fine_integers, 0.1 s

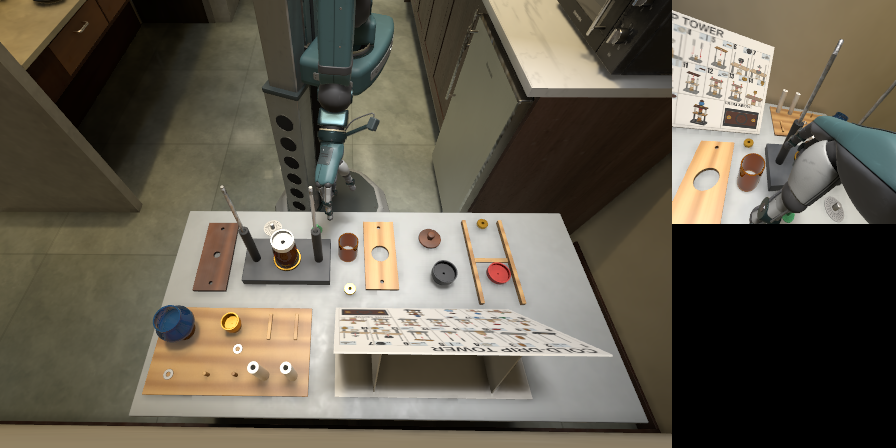R 198 -402 157, 35 -10 -93, -17 -98 4, 61, tips 15 -5 124, 15 98 125, 6 43 74. Base. Camera 363 -830 787, -20 49 -85, 93 38 -1
19808,-40201,15712,30076,-2499,5629,6081,1528,-522,12437,1541,9792,12534,620,4326,7420,0,0,0

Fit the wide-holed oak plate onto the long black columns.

23070,-38704,13227,30710,-127,4684,6071,1536,-510,12441,1547,9814,12530,619,4309,7402,-2,0,0
